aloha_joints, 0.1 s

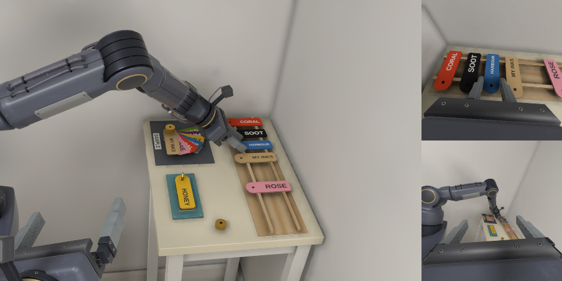R joints 8 9 -2 117 66 82 30, 371 -81 343, 5 100 -7, 92 -1 38, 110. L joints 6 62 -58 80 118 38 72, 620 541 25, 73 18 -66, 24 -97 -1, 35. Torso joints 490. Base. Camera 525 -519 825, 1 80 -61, 99 6 10
[0.102, 1.084, -1.014, 1.392, 2.054, 0.670, 1.259, 0.32, 0.144, 0.155, -0.041, 2.049, 1.159, 1.432, 0.522, 1.00, 0.490, 0.000, 0.000, 0.000]

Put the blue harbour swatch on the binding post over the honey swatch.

[0.088, 1.054, -1.039, 1.405, 1.996, 0.714, 1.277, 0.25, 0.145, 0.155, -0.042, 2.050, 1.159, 1.433, 0.521, 1.00, 0.490, 0.000, 0.000, 0.000]
